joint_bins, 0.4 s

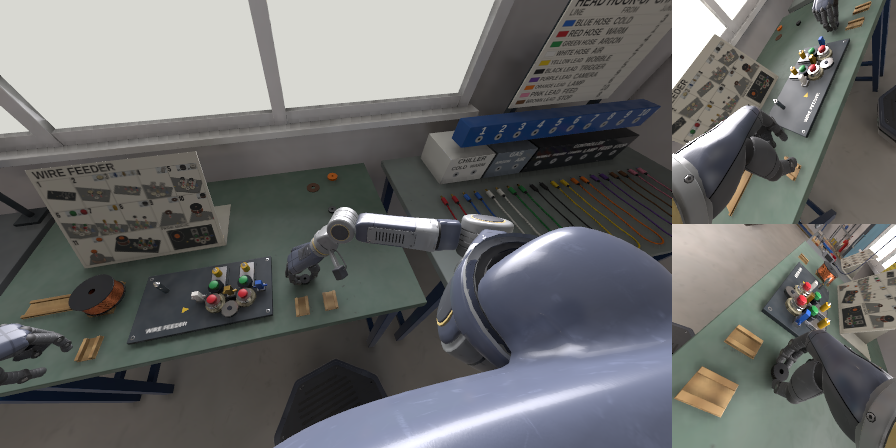R joints 56 57 -105 101 74 -51 -32, 398 -75 16, 0 0 -100, 25 97 0, 23, tips 15 28 124, 24 66 125, 7 65 125, -10 40 61, -21 40 55. L joints 89 57 -63 83 87 -94 -64, 400 438 131, 1 -1 -100, -62 78 -2, 17, tips 15 -24 125, 16 -69 126, 7 -43 74, -10 -41 66, -22 -39 59. Torso joints 632. Base. Head -26 52. Camera 101 -32 636, 56 -27 -78, -44 -90 0

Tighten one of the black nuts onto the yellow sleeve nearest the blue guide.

120 145 146 143 135 115 151 21 128 128 128 128 128 128 128 128 128 128 128 126 128 129 126 128 128 128 128 128 128 128 43 128 128 128 128 128 128 128 128 128 128 128 128 128 128 128 128 128 128 128 128 128
